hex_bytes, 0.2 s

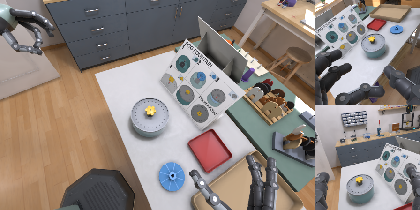R 184 339 39, -24 7 97, 97 5 23, 126, tips 0 -75 145, 23 103 129, 0 73 147, -23 103 129. L -357 336 425, 85 50 -17, -36 31 -88, 54, tips 0 37 145, 23 -49 147, 0 -35 147, -23 20 123. Camera 1522, 7 86 51, 100 -9 0

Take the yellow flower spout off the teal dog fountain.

75E7C28FE8137647E712E8008538018008008008007AD80180080080077479191786A7A97649488008008008008008008008008008008137D0
